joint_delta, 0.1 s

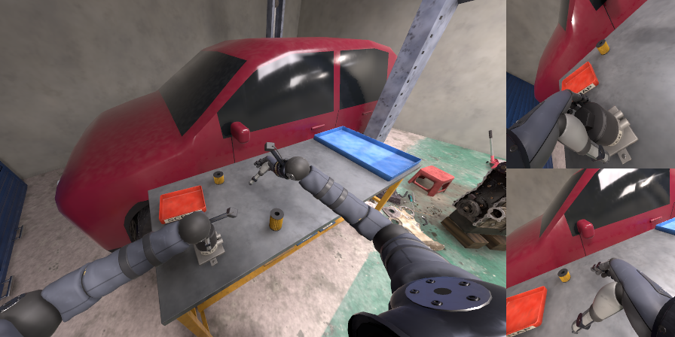R joints 31 45 -26 110 33 -61 86, 623 -229 221, 39 60 -70, 84 -54 0, 96, tips 15 -12 123, 21 106 124, 4 106 125, -13 107 122, -28 104 102. L joints 57 20 -78 108 22 -96 83, 502 11 104, 0 0 -100, -99 -11 0, 96, tips 16 10 123, 21 -104 125, 4 -104 125, -13 -100 122, -27 -94 107. Torso joints 783. Base. Camera 131 -32 657, 73 -29 -62, -36 -93 0

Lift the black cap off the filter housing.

Rt500500500 L501509498506505518481496t500497501i500504501m500504500r500499500l499495498 B500500500
